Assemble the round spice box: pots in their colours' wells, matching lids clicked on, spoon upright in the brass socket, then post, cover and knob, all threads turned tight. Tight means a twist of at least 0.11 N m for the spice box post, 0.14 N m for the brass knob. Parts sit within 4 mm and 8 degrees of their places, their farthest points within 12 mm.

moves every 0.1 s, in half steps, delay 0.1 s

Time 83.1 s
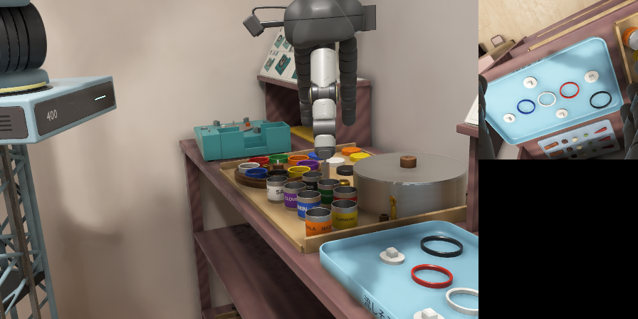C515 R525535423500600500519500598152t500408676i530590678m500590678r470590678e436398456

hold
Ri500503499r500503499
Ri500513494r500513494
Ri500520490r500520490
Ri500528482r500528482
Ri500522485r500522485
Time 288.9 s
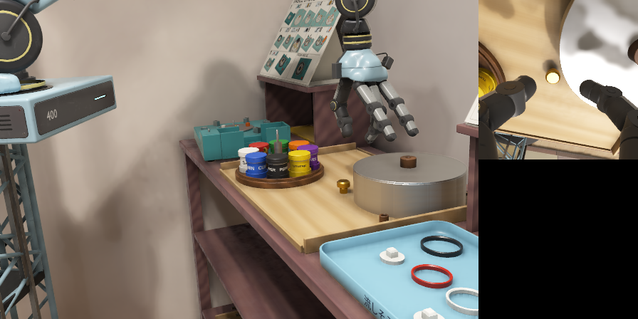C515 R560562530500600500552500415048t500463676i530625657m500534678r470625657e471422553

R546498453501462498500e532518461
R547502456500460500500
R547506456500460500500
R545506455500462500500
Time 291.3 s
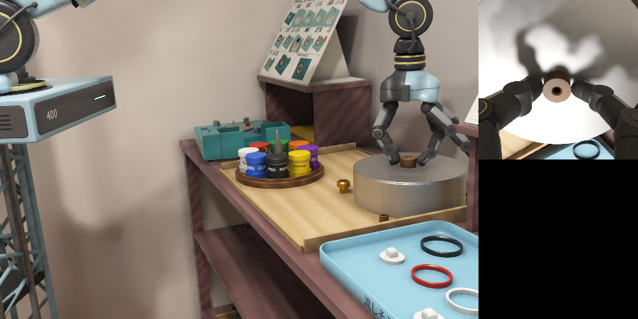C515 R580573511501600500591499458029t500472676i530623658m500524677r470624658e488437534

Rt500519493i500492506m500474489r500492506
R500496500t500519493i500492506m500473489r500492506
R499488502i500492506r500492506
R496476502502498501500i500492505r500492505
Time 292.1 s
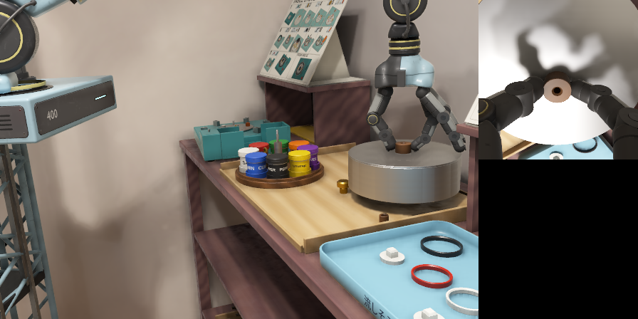C515 R578563514501600500593499463025t500474675i530605671m500522677r470605671e485431534

R437430559500470500500i500493504r500494503e436428526
R432436566499468502500i500494503
R428442568501466503500
R426446569501466503500i500497501r500498501
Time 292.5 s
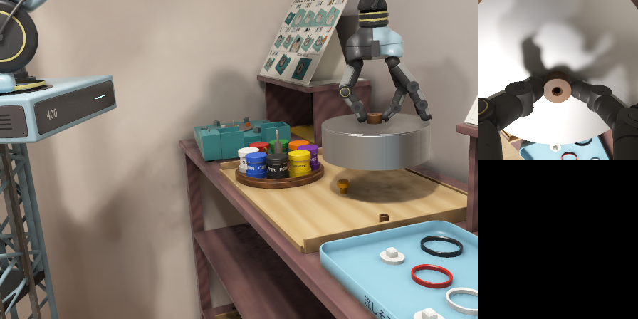C515 R565550526501600500599499483025t500474675i530597676m500522677r470598675e472416539

R425452571499464502500
R424458575499464502500
R421462576501464503500
R421466573502464501500
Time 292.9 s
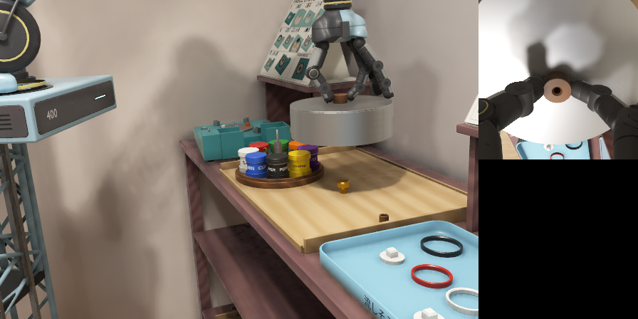C515 R549541541501600500600499509025t500474675i530594676m500522677r470596676e457403541

R421470573500462500500
R419478579499462502500e440468512
R419486579499462502500e445474512
R421496576501462503500e453478511
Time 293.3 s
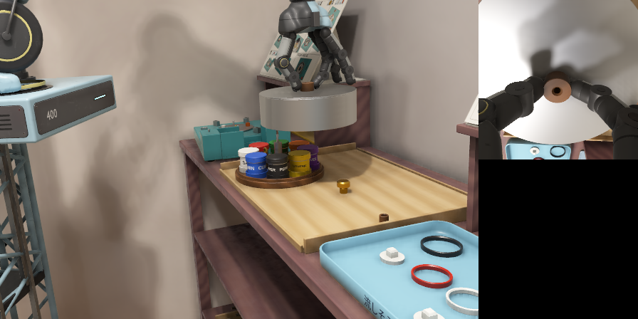C515 R533536556501600500594499535025t500474675i530594676m500522677r470596676e444395542

R430508567502466501500
R440522554499472502500
R459538538499480502500
R476546523501488503500
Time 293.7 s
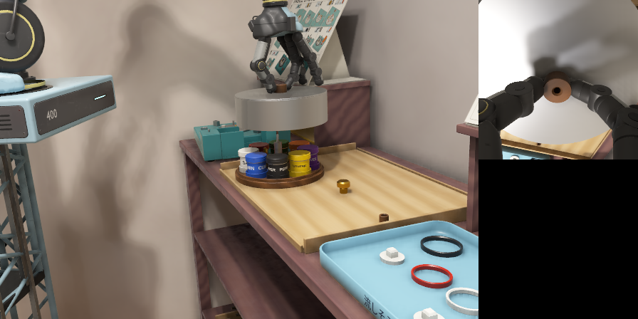C515 R519538569501600500583499555025t500474675i530594676m500522677r470596676e436391544

R492540509502496501500
R496526502
R498512499
hold
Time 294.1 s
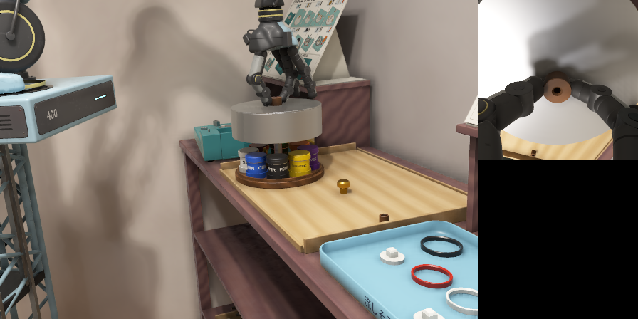C515 R517546572500600500581500558025t500474675i530594676m500522677r470596676e439394547

hold
hold
R500512500
R500530500
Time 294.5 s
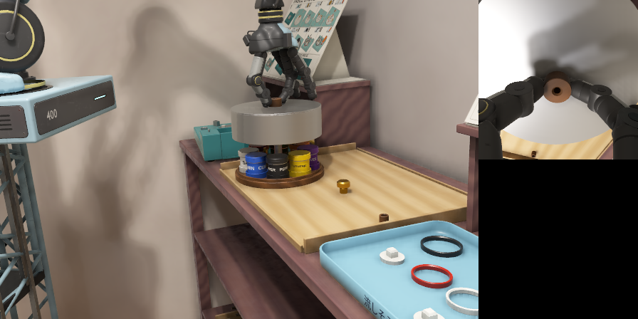C515 R517546571500600500582499558025t500474675i530594676m500522677r470596676e439394547

R500546500
R499552502
R500548500
R500540500
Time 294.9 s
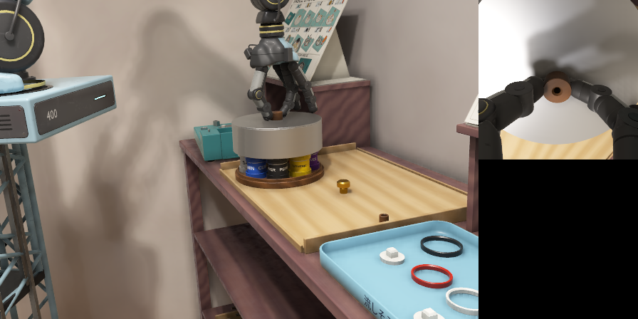C515 R517556572500600500582500558025t500474675i530594676m500522677r470596676e444398549

R500526500
R498516499
R500506500
hold
